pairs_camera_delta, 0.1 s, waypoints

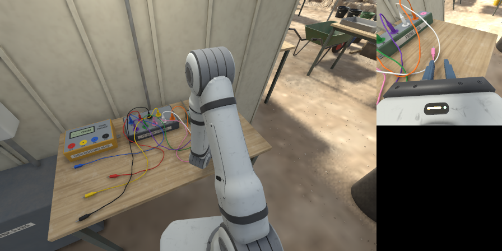R 142 84 859, 44 -19 88, 86 36 -35, 24. Base. Camera 732, 0 -69 -72

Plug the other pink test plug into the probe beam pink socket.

position x=+6 y=-15 z=+20 rotation rx=+0.0 ry=-0.2 rz=+0.7 | base forward=+0 left=+0 turn_left=+0.1
